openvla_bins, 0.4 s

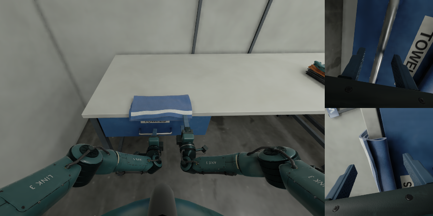R 108 74 714, -2 -76 65, -2 65 76, 83. L -41 149 787, 0 -43 90, -1 -90 -43, 48. Base. Head 0 42. Camera 1334, 0 -74 -67

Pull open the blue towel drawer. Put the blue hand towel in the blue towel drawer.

128 113 142 126 129 128 162 128 121 142 128 127 129 99 128 128 128 128 128
